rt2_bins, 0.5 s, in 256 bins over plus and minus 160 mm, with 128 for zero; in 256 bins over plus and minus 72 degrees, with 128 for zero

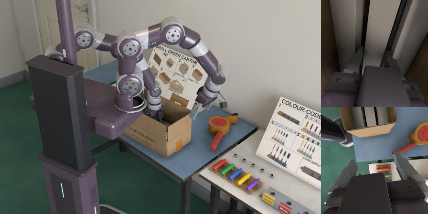R 277 -407 1032, 7 35 -93, 98 -20 -1, 94. L 329 -144 818, 0 0 -100, -98 21 0, 54. Base. Camera -1112 -998 2014, 73 42 -54, 50 -87 0

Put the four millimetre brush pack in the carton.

0 128 128 128 128 128 128 0 129 127 223 128 128 128 105 128 128 128
